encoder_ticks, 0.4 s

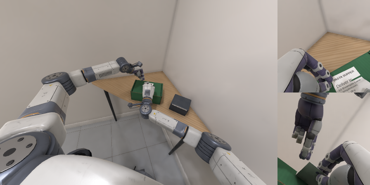R joints 51 0 -84 79 -50 -65 93, 630 167 134, 86 16 -48, 45 17 88, 0, tips 15 40 123, 24 52 125, 8 49 125, -10 43 56, -22 42 50. L joints 74 51 -77 88 67 -44 48, 685 226 149, 9 -38 -92, -100 -2 -9, 0, tips 15 -42 124, 24 -50 125, 7 -50 125, -10 -41 61, -21 -40 55. Torso joints 677. Base. Head 22 45. Camera 126 31 591, 65 26 -71, 37 -93 0
2625,2048,1092,2945,1479,1310,3104,0,15,40,123,24,52,125,8,49,125,-10,43,56,-22,42,50,2888,2633,1171,3044,2816,1547,2599,0,15,-42,124,24,-50,125,7,-50,125,-10,-41,61,-21,-40,55,677,0,0,2048,2298,2561

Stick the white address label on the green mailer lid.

2648,2040,1100,2925,1443,1323,3125,0,14,58,116,21,45,122,4,37,117,-10,44,56,-21,41,51,2907,2664,1169,3074,2786,1482,2709,0,15,-45,123,23,-48,125,6,-49,124,-10,-41,61,-21,-40,55,677,0,0,2048,2298,2561
